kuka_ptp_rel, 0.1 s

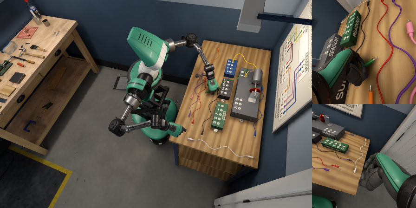R joints 126 102 -81 115 104 -82 28, 414 -394 231, 1 35 -94, 100 -9 -3, 9, tips 17 30 106, 18 64 108, 6 43 74, -10 40 66, -22 39 59. L joints 90 49 -84 104 78 -54 -3, 548 86 -4, 8 8 -99, -53 85 3, 0, tips 18 -38 106, 19 -52 107, 7 -43 66, -10 -40 59, -21 -40 53. Torso joints 182. Base. Camera 558 -827 1347, -26 43 -86, 93 34 -11

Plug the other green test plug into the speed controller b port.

R: GRIP(8.9)
